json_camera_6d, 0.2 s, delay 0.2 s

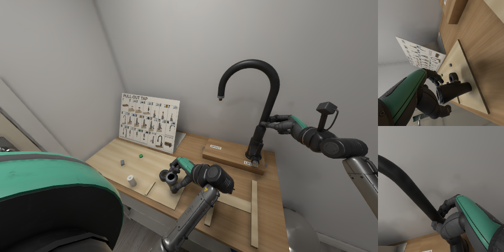R 310 -10 509, -66 0 75, 66 -48 58, 19, tips 24 31 123, 22 65 125, 8 64 124, -10 43 56, -22 42 51. L -61 204 490, -73 60 33, 10 58 -81, 58, tips 15 -10 124, 24 -84 125, 6 -84 125, -10 -40 66, -22 -39 59. Base. Head 32 31. Camera 1340, -5 -81 -59
{"right": {"position": [0.310, -0.010, 0.509], "rotation": [-0.360, -0.876, -0.320, 0.659, -0.482, 0.577], "gripper": 0.019, "thumb": [0.024, 0.031, 0.123], "index": [0.022, 0.065, 0.125], "middle": [0.008, 0.064, 0.124], "ring": [-0.010, 0.043, 0.056], "little": [-0.022, 0.042, 0.051]}, "left": {"position": [-0.061, 0.204, 0.490], "rotation": [0.678, 0.554, 0.484, 0.104, 0.579, -0.809], "gripper": 0.058, "thumb": [0.015, -0.010, 0.124], "index": [0.024, -0.084, 0.125], "middle": [0.006, -0.084, 0.125], "ring": [-0.010, -0.040, 0.066], "little": [-0.022, -0.039, 0.059]}, "base": [0.000, 0.000, 0.000], "head": [0.566, 0.547]}

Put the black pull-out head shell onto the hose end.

{"right": {"position": [0.309, -0.012, 0.509], "rotation": [-0.355, -0.879, -0.319, 0.661, -0.477, 0.579], "gripper": 0.004, "thumb": [0.028, 0.072, 0.101], "index": [0.020, 0.043, 0.116], "middle": [0.005, 0.043, 0.114], "ring": [-0.010, 0.043, 0.056], "little": [-0.021, 0.042, 0.051]}, "left": {"position": [-0.061, 0.204, 0.490], "rotation": [0.678, 0.554, 0.483, 0.104, 0.579, -0.809], "gripper": 0.044, "thumb": [0.015, -0.017, 0.124], "index": [0.024, -0.076, 0.125], "middle": [0.006, -0.076, 0.125], "ring": [-0.010, -0.040, 0.066], "little": [-0.021, -0.040, 0.060]}, "base": [0.000, 0.000, 0.000], "head": [0.566, 0.547]}
